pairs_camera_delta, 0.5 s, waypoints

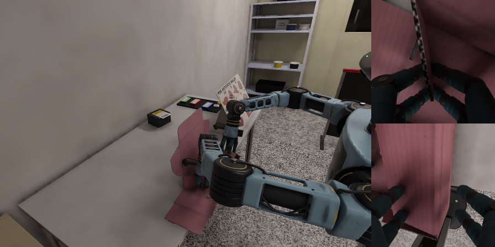R 201 141 990, -12 97 19, 46 -12 88, 68, tips 18 -45 131, 19 38 131, -19 39 131, -19 -44 131. L 69 264 893, -7 87 49, 10 -49 87, 0, tips 19 3 128, 19 -10 128, -19 -6 130, -19 4 130. Base. Camera 1501, -5 -88 -48

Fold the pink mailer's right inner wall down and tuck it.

R: position x=-6 y=+14 z=-1 rotation rx=+4.1 ry=+1.4 rz=-1.7 grip=-19 thumb thumb_x=+0 thumb_y=+11 thumb_z=-1 index index_x=+0 index_y=-7 index_z=-1 middle middle_x=+0 middle_y=-7 middle_z=-1 ring ring_x=+0 ring_y=+12 ring_z=+0 | L: position x=+0 y=+12 z=+7 rotation rx=-0.2 ry=+0.1 rz=-0.2 thumb thumb_x=+0 thumb_y=-15 thumb_z=-9 index index_x=+0 index_y=+25 index_z=-14 middle middle_x=+0 middle_y=+31 middle_z=-20 ring ring_x=+0 ring_y=-29 ring_z=-21 | base forward=+0 left=+0 turn_left=+0.0
